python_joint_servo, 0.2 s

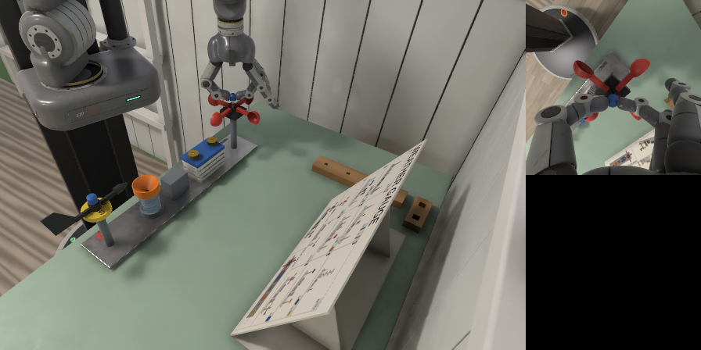R joints -48 7 11 133 -14 45 -9, 259 319 170, 1 1 -100, 54 84 2, 12, tips 0 -20 157, 30 95 176, 0 16 159, -30 106 172. Torso joints 758. Base. Camera 954 -140 665, -57 47 -68, 61 79 4
arm.servo_j([-0.831, 0.129, 0.193, 2.316, -0.251, 0.792, -0.153])
arm.gripper.move(0.012)
arm.move_thumb(0.000, -0.020, 0.157)
arm.move_index(0.030, 0.095, 0.176)
arm.move_middle(0.000, 0.016, 0.159)
arm.move_ring(-0.030, 0.106, 0.172)
torso.move(0.758)
base.move(0.000, 0.000, 0.000)

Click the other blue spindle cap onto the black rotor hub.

arm.servo_j([-0.837, 0.144, 0.190, 2.312, -0.269, 0.790, -0.135])
arm.gripper.move(0.000)
arm.move_thumb(0.000, -0.013, 0.153)
arm.move_index(0.030, 0.094, 0.176)
arm.move_middle(0.000, 0.004, 0.153)
arm.move_ring(-0.030, 0.107, 0.171)
